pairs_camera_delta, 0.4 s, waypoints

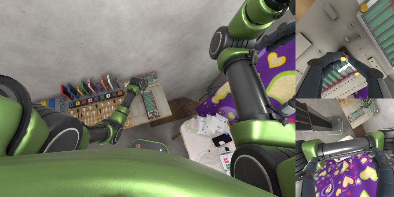R 244 -49 232, 0 41 91, 17 -90 40, 126, tips 0 -75 146, 12 74 147, -12 74 147. L -39 -63 1025, 0 41 91, 48 -80 36, 15, tips 0 17 146, 12 -15 147, -12 -15 147. Base. Head 10 66. Camera 1814, 0 -41 -91

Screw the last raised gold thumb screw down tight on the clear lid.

R: position x=+0 y=+0 z=+0 rotation rx=+0.1 ry=+0.0 rz=+0.0 index index_x=+0 index_y=+0 index_z=+0 middle middle_x=+0 middle_y=+0 middle_z=+0 | L: position x=+0 y=+1 z=+1 rotation rx=-0.1 ry=+0.0 rz=-0.2 grip=-10 thumb thumb_x=+0 thumb_y=-6 thumb_z=+0 index index_x=+0 index_y=+5 index_z=+0 middle middle_x=+0 middle_y=+5 middle_z=+0 | base forward=+0 left=+0 turn_left=+0.0 | head pan=-0.1 tilt=-0.1
